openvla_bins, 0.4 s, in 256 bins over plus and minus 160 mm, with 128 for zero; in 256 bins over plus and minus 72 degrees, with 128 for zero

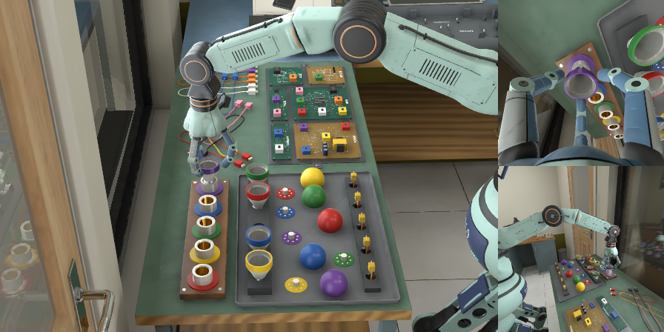R -93 -8 1750, 3 83 56, 52 47 -71, 58, tips 0 -37 147, 32 18 147, -32 19 147. Base. Camera 1061, -3 -83 -56

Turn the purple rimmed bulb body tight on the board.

128 128 128 128 132 130 85 128 133 128 124 126 128 131 126 128 128 128 128
